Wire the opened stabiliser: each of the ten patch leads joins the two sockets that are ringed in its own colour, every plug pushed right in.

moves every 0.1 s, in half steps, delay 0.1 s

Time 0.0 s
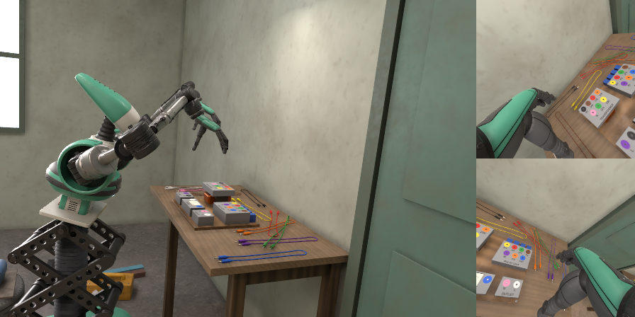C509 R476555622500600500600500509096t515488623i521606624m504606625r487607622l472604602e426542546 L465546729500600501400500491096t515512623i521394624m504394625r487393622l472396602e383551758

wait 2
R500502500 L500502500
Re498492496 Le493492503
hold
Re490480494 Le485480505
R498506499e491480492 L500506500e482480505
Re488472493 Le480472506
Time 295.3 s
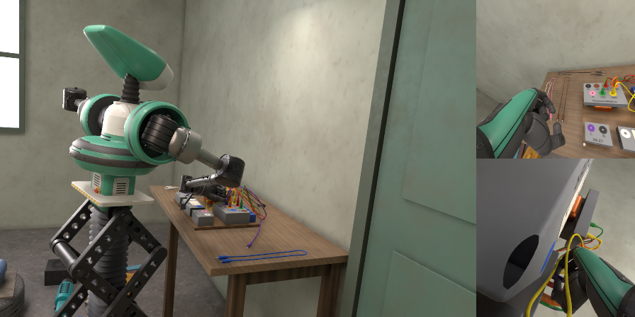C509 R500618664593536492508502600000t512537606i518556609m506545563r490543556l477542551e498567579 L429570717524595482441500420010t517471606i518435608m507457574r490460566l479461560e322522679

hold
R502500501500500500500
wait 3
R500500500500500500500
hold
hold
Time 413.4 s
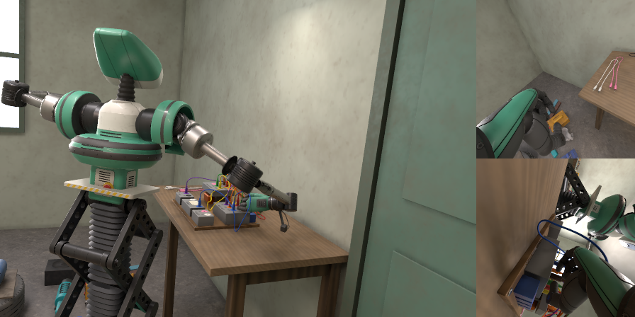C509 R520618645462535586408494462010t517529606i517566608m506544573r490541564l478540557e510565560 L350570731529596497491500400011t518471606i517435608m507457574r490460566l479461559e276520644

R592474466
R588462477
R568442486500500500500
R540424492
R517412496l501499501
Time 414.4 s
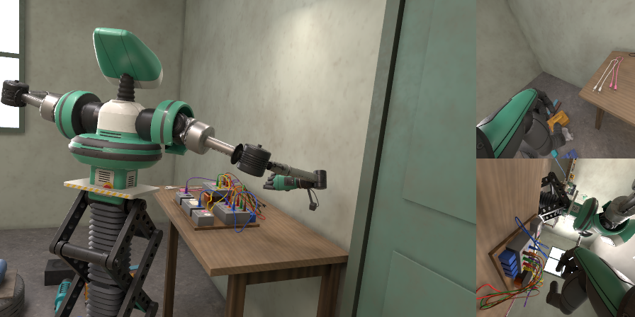C509 R542590637462535586408494462010t517530606i517565608m506543574r490540566l479539560e516553563 L350570731529596497491500400011t518471606i517435608m507457574r490460566l479461559e276520644

R499480502486516500500
R496478502477524499500
R491474506475526498500
R486476515478522498500
R480478528481514497500
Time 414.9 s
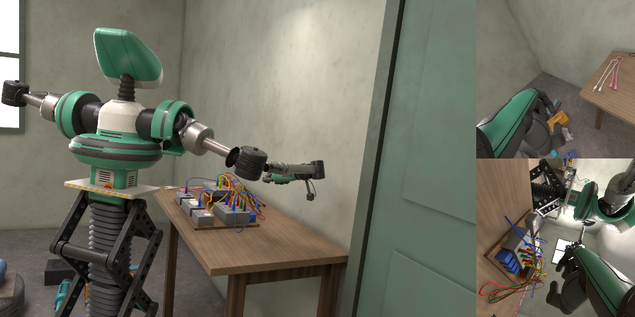C509 R542585637475547585403491476010t517530606i517565608m506543574r490540566l479539560e513555556 L350570731529596497491500400011t518471606i517435608m507457574r490460566l479461559e276520644

R473482539482508498500
R467482548482504498500
R462482552484500499500
R460482553486500500500
R457482556488500500500
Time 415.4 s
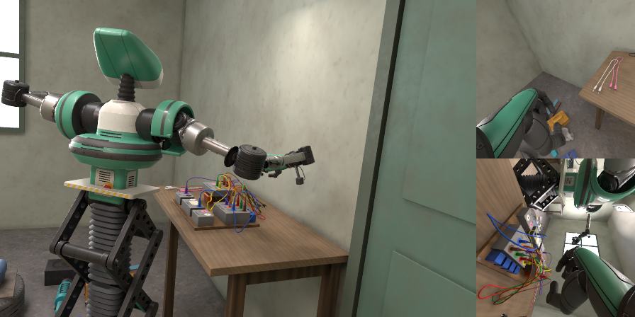C509 R534581647482561577402490485010t517530606i517565608m506543574r490540566l479539560e513553555 L350570731529596497491500400011t518471606i517435608m507457574r490460566l479461559e276520644

R455480559491500499500
R453478563493500500500
R451478566496500500500
R449476569
R445476572
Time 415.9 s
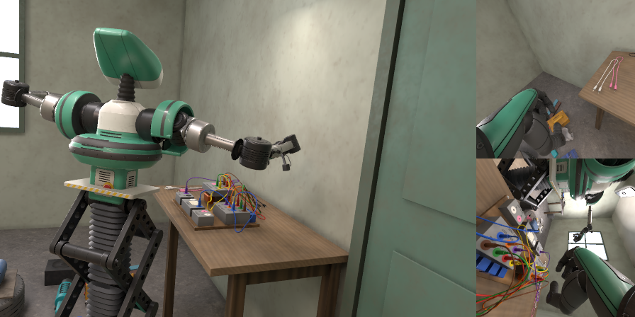C509 R522576663483568571402489486010t517530606i517565608m506543574r490540566l479539560e517545562 L350570731529596497491500400011t518471606i517435608m507457574r490460566l479461559e276520644

R455480559
R476490530
R495496508
hold
hold
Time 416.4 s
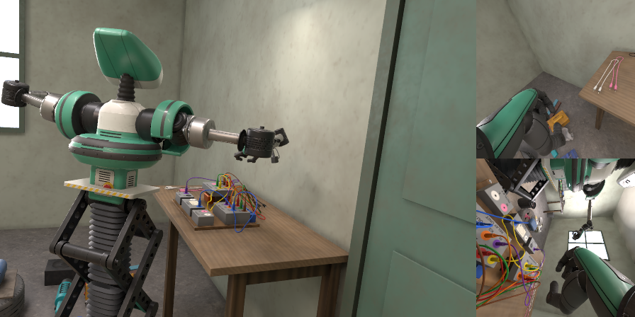C509 R513572674483568571402489486010t517530606i517565608m506543574r490540566l479539560e520538568 L350571731529596497491500400011t518471606i517435608m507457574r490460566l479461559e276520644

hold
L503500499499498497500
L508498498495498492500
L515496495492496486500
L523492493490492479500
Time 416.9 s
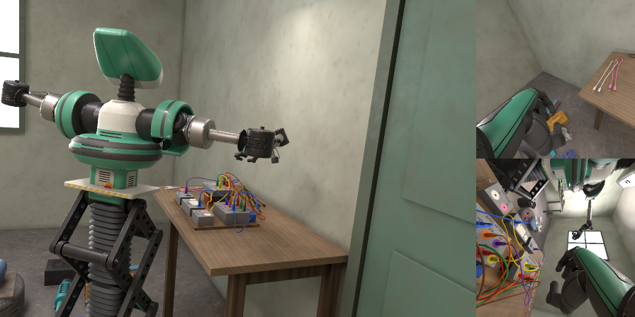C509 R514572674482567572402489486010t517530606i517565608m506543574r490540566l479539560e520538568 L350570730532595496492499400011t518471606i517435608m507457574r490460566l479461559e276520644

L531490491487490473500
L536486492482488465500
L540480492478486460500
L543472492474482455500e501504506
L548466492470480450500e501500506
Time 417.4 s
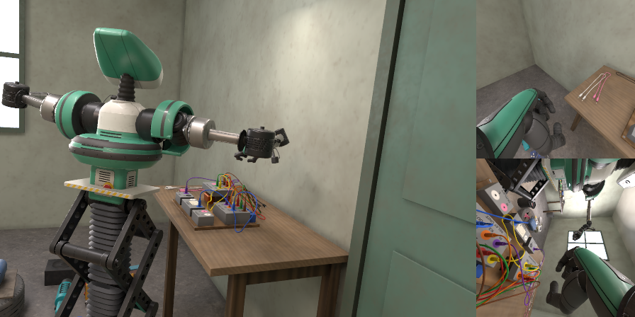C509 R514572674482567572402489486010t517530606i517565608m506543574r490540566l479539560e520538568 L360567728556582488499486401011t518471606i517435608m507457574r490460566l479461559e276522645

L548460495466478445500e501502506
L546452498462476440500e501506506
L542444505455472436500e502510508
L537436512450470433500e500510507
L530432519445468430500e502510511
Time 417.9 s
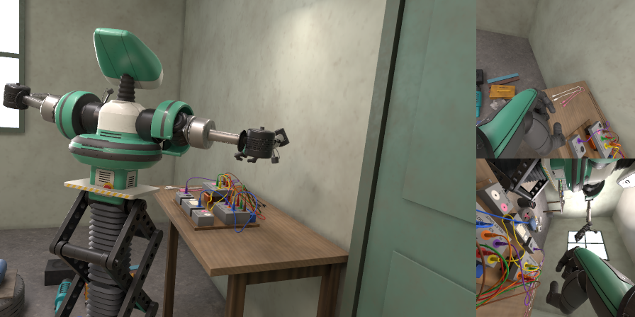C509 R514572674482567572402489486010t517530606i517565608m506543574r490540566l479539560e520539568 L373554728591539485505454411011t518471606i517435608m507457574r490460566l479461559e276523647

L521430527442468428500e500508507
L511428535437466424500
L500432545433466422500
L487438554427466421500
L476448560423466420500
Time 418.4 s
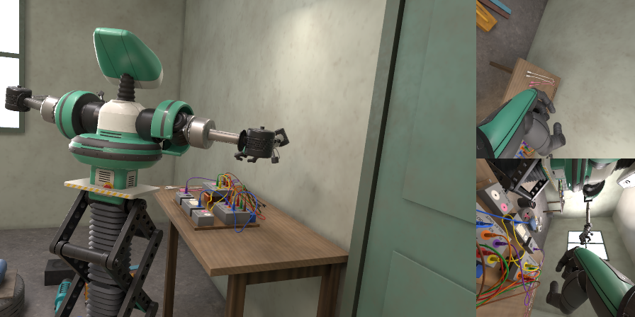C509 R514572674482567572402489486010t517530606i517565608m506543574r490540566l479539560e520538568 L378533737595472512483418446011t518471606i517435608m507457574r490460566l479461559e277526649

L467460564419466418500
L461476565418468417500
L454492565415470418500
L453508563412472418500
L455524557410472417500
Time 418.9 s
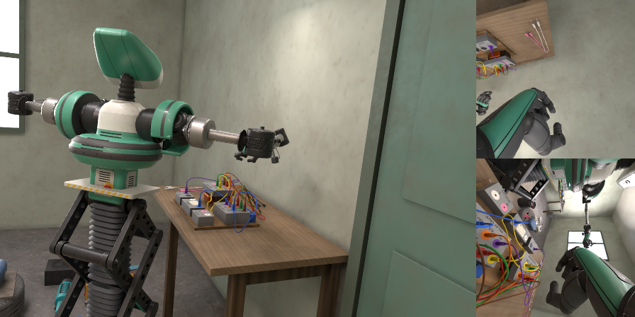C509 R514572674482567572402489486010t517530606i517565608m506543574r490540566l479539560e520538568 L367524755548446569430428493011t518471606i517435608m507457574r490460566l479461559e277530652

L459540550408474418500
L465550540409476419500
L473560528408476421500
L482564517409478423500
L494568506411480424500
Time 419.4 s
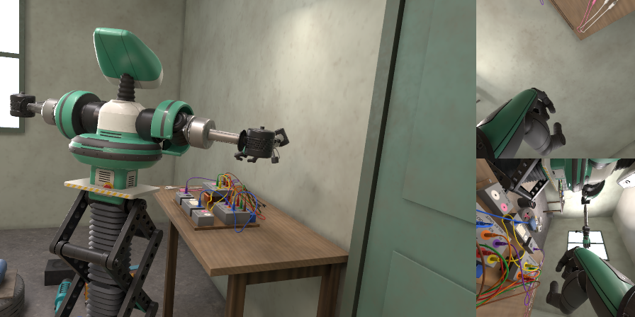C509 R514572674482567572402489486010t517530606i517565608m506543574r490540566l479539560e520538568 L355537768504501600400498504011t518471606i517435608m507457574r490460566l479461559e278532654

L499568497406478424500
L496566495401470428500
L492556495405464437500
L488546493413460447500
L489534488419458456500
